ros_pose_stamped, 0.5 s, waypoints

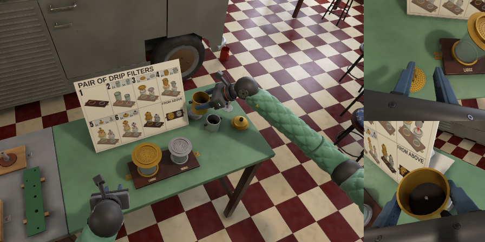R 893 28 140, 41 67 -62, 86 -51 1, 73. L 587 418 102, 72 -4 -69, -5 -100 0, 33. Base. Camera 178 324 945, 60 -19 -78, -23 -97 5
right_pose: {position: {x: 0.8934, y: 0.0281, z: 0.1400}, orientation: {x: -0.782, y: -0.446, z: -0.381, w: 0.212}}
right_gripper: {position: 0.0727}
left_pose: {position: {x: 0.5868, y: 0.4176, z: 0.1021}, orientation: {x: 0.920, y: -0.025, z: 0.392, w: 0.011}}
left_gripper: {position: 0.0329}
base: {forward: 0.0000, left: 0.0000, turn_left: 0.000}

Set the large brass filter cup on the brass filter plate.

right_pose: {position: {x: 0.7623, y: 0.1739, z: 0.1816}, orientation: {x: -0.774, y: -0.476, z: -0.358, w: 0.217}}
right_gripper: {position: 0.0651}
left_pose: {position: {x: 0.5780, y: 0.4313, z: 0.0933}, orientation: {x: 0.921, y: -0.006, z: 0.390, w: 0.003}}
base: {forward: -0.0001, left: 0.0001, turn_left: 0.001}
